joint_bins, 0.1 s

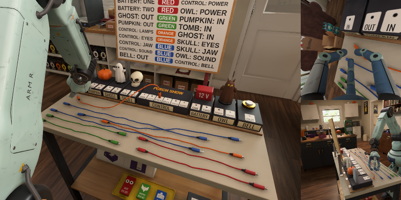R joints -24 26 110 100 23 42, 486 350 73, 35 63 -69, -23 -65 -72, 22, tips 0 -19 147, 17 9 147, -16 9 146. Torso joints 200. Base. Camera -41 -224 491, 77 30 -56, 36 -93 0

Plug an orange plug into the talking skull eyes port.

126 131 132 164 128 108 40 128 128 128 128 128 128 128 128 128 128 128 128 128
